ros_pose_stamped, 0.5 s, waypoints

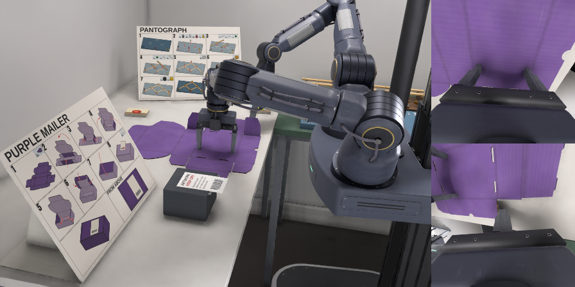R 353 -297 58, 17 29 -94, -2 -95 -30, 0. L 458 -119 15, 0 0 -100, -100 7 0, 96. Base. Camera 333 1276 677, 8 -90 -42, -99 -11 4
right_pose: {position: {x: 0.3530, y: -0.2969, z: 0.0584}, orientation: {x: -0.985, y: 0.023, z: -0.082, w: 0.150}}
right_gripper: {position: 0.0000}
left_pose: {position: {x: 0.4577, y: -0.1187, z: 0.0147}, orientation: {x: 0.682, y: -0.731, z: 0.001, w: 0.001}}
left_gripper: {position: 0.0955}
base: {forward: 0.0000, left: 0.0000, turn_left: 0.000}

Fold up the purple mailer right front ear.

right_pose: {position: {x: 0.3591, y: -0.2418, z: 0.0281}, orientation: {x: -0.987, y: 0.027, z: -0.025, w: 0.156}}
left_pose: {position: {x: 0.4559, y: -0.1174, z: 0.0011}, orientation: {x: 0.684, y: -0.729, z: 0.000, w: 0.001}}
left_gripper: {position: 0.0960}
base: {forward: -0.0001, left: -0.0001, turn_left: -0.001}
